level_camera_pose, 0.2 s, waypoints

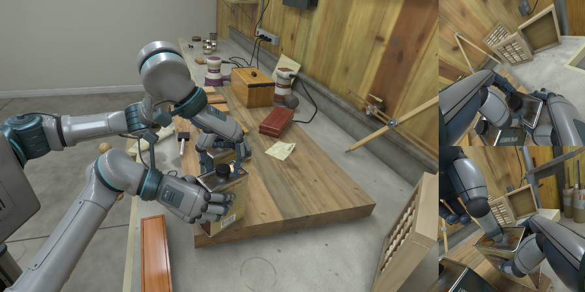R 12 387 402, 66 48 58, 66 -1 -75, 50, tips 15 11 123, 21 76 123, 4 75 124, -13 74 120, -28 72 108. L 16 324 412, 1 100 1, -100 1 1, 42, tips 15 -19 122, 24 -76 123, 6 -77 123, -8 -31 79, -18 -32 70. Camera 557, 1 55 83, 100 -2 0
R503597351566548558566499425050t500500500i500500500m500500500r500500500l500500500 L504581353501600501400501501042t500500500i500500500m500500500r500500500l500500500

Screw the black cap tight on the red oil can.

R503597351566548558566499425035t499543483i499472493m501483495r500494499l500496500 L504581353501600501400501501036t500496500i500505500m500505500r500500499
